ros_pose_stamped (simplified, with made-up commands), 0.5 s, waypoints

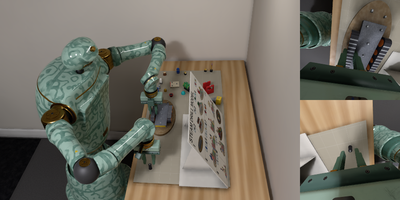R 467 -180 66, 0 -1 -100, -98 -18 0, 29. L 384 153 50, 0 -1 -100, 98 17 0, 19. Base. Camera 835 -980 1152, -29 71 -64, 95 30 -10
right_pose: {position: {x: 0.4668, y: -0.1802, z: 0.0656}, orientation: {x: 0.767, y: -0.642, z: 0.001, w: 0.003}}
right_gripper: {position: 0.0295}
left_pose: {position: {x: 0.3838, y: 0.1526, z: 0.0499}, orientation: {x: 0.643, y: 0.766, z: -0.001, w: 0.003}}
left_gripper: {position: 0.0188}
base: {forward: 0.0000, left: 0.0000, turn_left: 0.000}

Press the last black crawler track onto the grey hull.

right_pose: {position: {x: 0.4674, y: -0.1799, z: 0.0653}, orientation: {x: 0.767, y: -0.642, z: 0.001, w: 0.003}}
right_gripper: {position: 0.0300}
left_pose: {position: {x: 0.3833, y: 0.1529, z: 0.0394}, orientation: {x: 0.643, y: 0.766, z: -0.001, w: 0.002}}
left_gripper: {position: 0.0000}
base: {forward: -0.0001, left: 0.0000, turn_left: 0.000}
